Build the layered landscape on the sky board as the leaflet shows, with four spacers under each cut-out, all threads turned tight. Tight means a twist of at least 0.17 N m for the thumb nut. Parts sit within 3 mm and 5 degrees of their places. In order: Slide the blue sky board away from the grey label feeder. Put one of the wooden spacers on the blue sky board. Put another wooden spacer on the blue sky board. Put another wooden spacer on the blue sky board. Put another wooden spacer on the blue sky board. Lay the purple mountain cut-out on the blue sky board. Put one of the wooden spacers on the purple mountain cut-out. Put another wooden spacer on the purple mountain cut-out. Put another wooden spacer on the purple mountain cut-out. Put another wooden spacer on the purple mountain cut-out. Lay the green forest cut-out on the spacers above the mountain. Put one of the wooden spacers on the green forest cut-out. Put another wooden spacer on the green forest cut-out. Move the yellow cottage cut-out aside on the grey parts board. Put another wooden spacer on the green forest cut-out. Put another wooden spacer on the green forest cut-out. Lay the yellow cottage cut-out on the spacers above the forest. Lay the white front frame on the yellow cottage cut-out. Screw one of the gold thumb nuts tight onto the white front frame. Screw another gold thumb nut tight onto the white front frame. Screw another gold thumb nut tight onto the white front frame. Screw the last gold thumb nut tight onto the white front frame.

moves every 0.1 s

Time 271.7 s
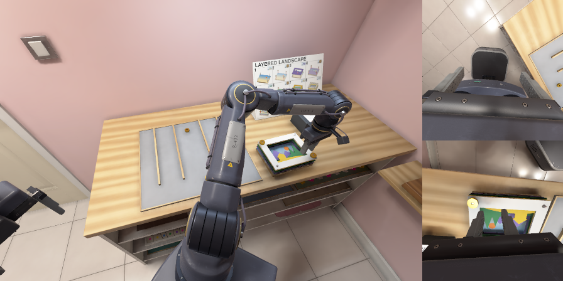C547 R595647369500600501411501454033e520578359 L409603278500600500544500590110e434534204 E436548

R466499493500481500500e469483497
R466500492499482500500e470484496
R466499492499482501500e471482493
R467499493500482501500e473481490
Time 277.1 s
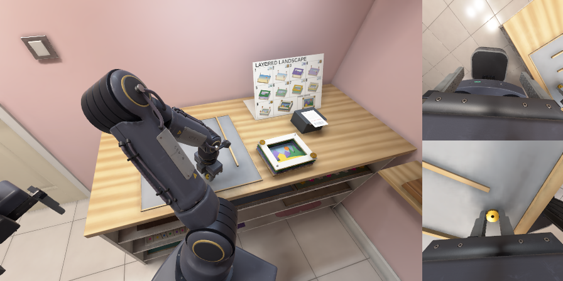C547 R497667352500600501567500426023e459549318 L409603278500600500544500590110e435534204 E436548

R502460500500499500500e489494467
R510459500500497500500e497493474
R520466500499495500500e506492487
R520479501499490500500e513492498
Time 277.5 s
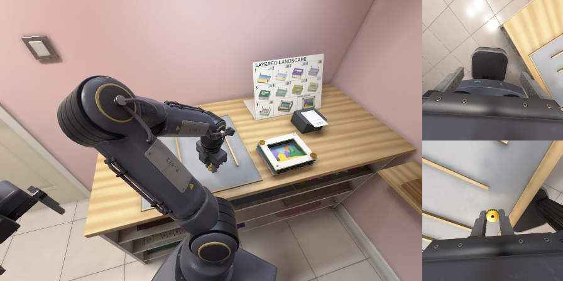C547 R501651352500600500570501428023e458546307 L409603278500600500544500590110e435534204 E436548

R517489501500484500500e517491501
R516495501500481500500
R517497501500481500500
R518497501500482500500
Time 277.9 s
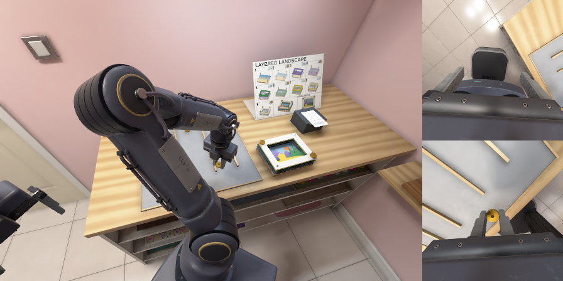C547 R509648353499600500586501449023e467541308 L409603278500600500544500590110e435534204 E436548

R519497501500482499500
R520498501500481499500
R521499501501481500500
R522499501501482500500
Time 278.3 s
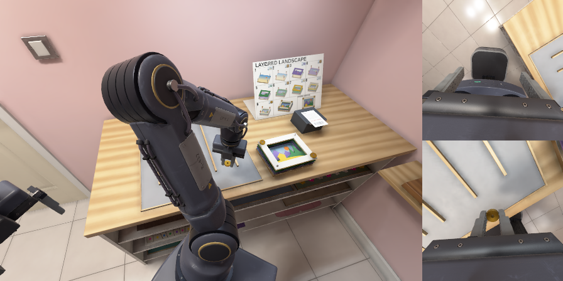C547 R516648354500600500596500473023e478537310 L409603278500600500544500590110e435534204 E436548

R522499501500482500500
R522499501500482500500
R523499501500481500500
R523499501500481499500
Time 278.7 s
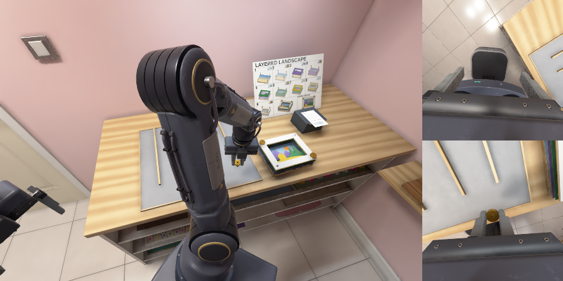C547 R527647355499600500600501504023e490535312 L409603278500600500544500590110e434534204 E436548

R523499501500481499500
R522499501500482500500
R522499501500482500500
R523500501500481500500
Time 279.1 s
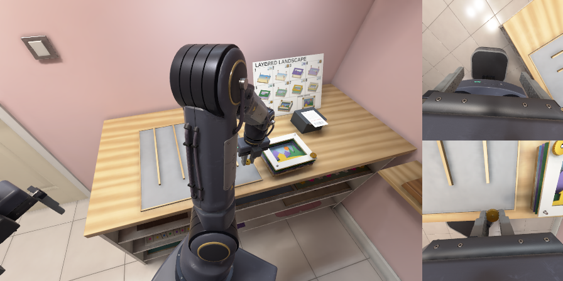C547 R536647356500600499595501532023e501535312 L409603278500600500544500590110e434534204 E436548

R522500501500481500500
R523499501501481500500
R522499501501482500500
R522499501500482500500
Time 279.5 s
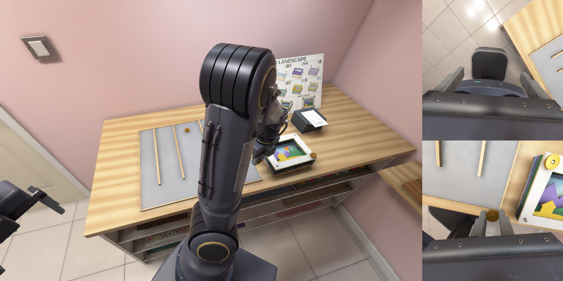C547 R546648356499600500582501558023e511535312 L409603278500600500544500590110e434534204 E436548

R522499501500481499500
R522499501500481499500
R522499501500482500500
R522499501500482500500
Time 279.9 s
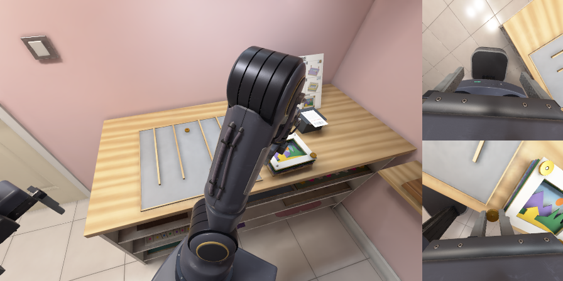C547 R556648357500600499562501579023e521537311 L409603278500600500544500590110e434534204 E436548

R522499501500482500500
R521499501501483500500e517505499
R519499501501484500500
R513499501500488499500
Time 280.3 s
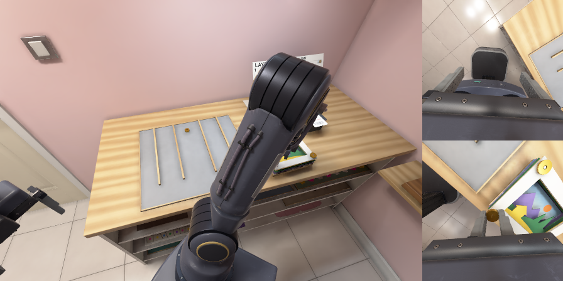C547 R565648358500600500539500592023e529539310 L409603278500600500544500590110e434534204 E436548

R508499500500493499500
hold
R501499499
hold
hold
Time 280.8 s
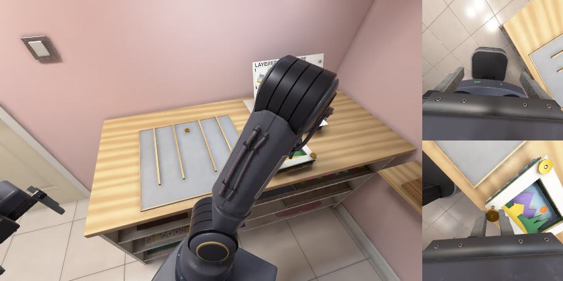C547 R567648358500600500533500594023e531540310 L409603278500600500544500590110e434534204 E436548

R501504499
R501509498500500501500
R502513498
R502513498
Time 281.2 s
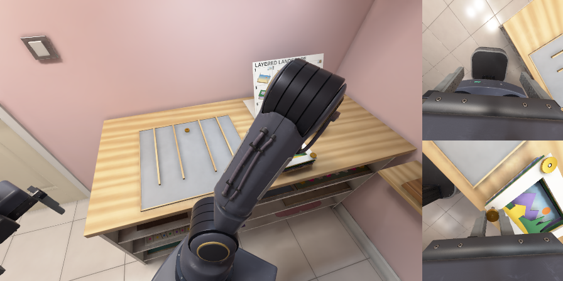C547 R568651358499600499533501594023e535541310 L409603278500600500544500590110e434534204 E436548

R501512498501500500500
R500510499
R500507499
R500504499e508504497
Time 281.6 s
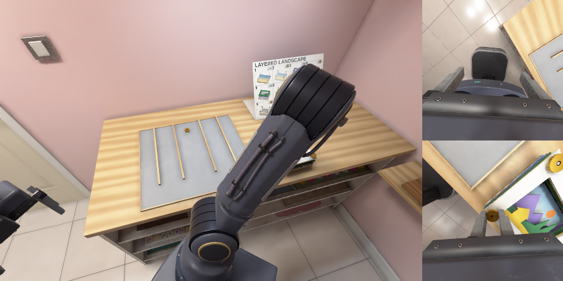C547 R568656358499600500533500594023e538543310 L409603278500600500544500590110e434534204 E436548

R500502499
hold
hold
R500500499500522500500
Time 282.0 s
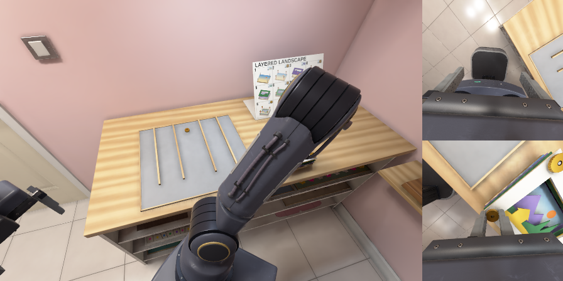C547 R568656358499600500533500594023e540544309 L409602278500600500544500590110e434534204 E436548

R500500499500543500500e498500503
R500500499500551500500e501500500
R500500499500552500500e502501499
R501500499500551500500
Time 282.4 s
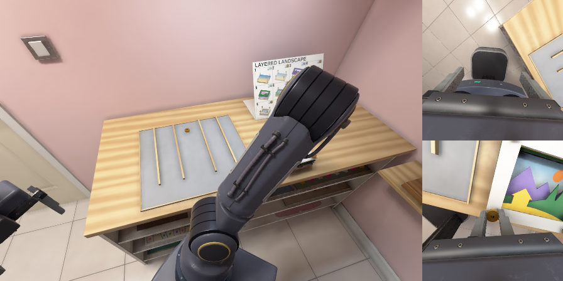C547 R568656358500600500586500550023e539543309 L409603278500600500544500590110e434534204 E436548

R501500499500551500500e499500501
R501500499500551500500e501500500
R501500499500551500500e500500500
R501500499500550500500e500500500
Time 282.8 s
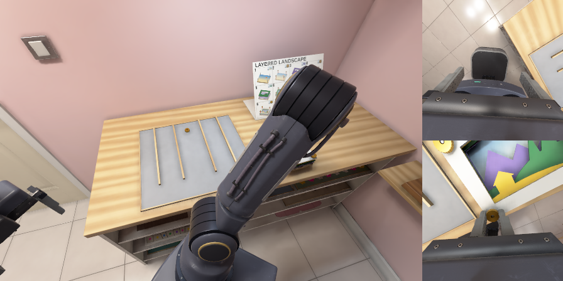C547 R568656358500600500597500476023e539543310 L409603278500600500544500590110e434534204 E436548

R501500499500551500500e501500499
R501500499500551500500e502500499
R501500499500552500500
R501500499500552500500e499500501
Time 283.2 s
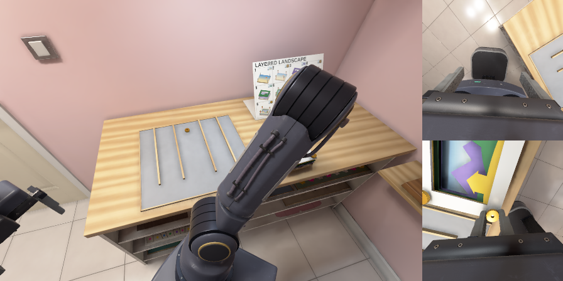C547 R568657358500600500553500415023e539543310 L409603278500600500544500590110e434534204 E436548

R501500499500552500500e501501499
R501500499500552500500e501501500
R501500499500552500500e501500500
R501499499500551500500e502500499
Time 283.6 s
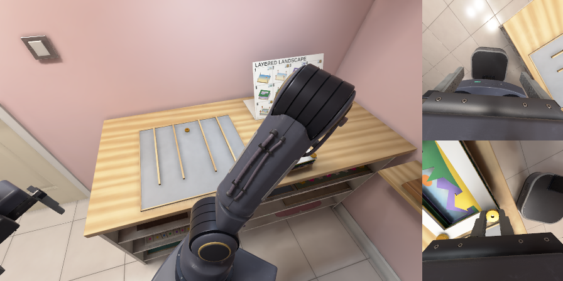C547 R568656358500600500478500402023e539543310 L409602278500600500544500590110e434534204 E436548

R501499499500551500500e502501499
R500499499500552500500e501501500
R500499499500552500500e501501501
R500499499500552500500e501500501
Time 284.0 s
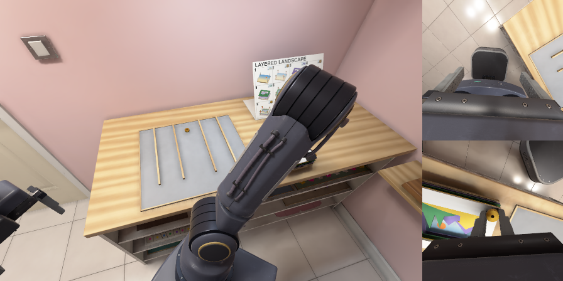C547 R568657358500600500416500446023e539543310 L409602278500600500544500590110e434534204 E436548

R500499499500550500500
R500499499500552500500
R500499499500547500510
R500499499500529500500
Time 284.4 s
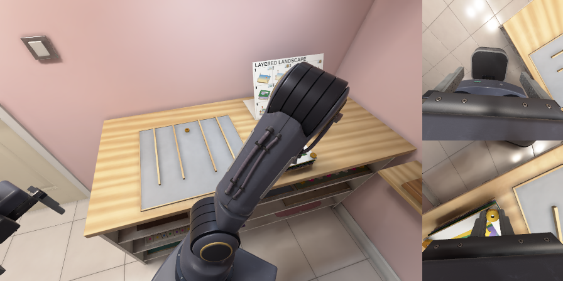C547 R568657358500600500402500517023e537543312 L409603278500600500544500590110e434534204 E436548

R500499499500511500500
hold
hold
hold
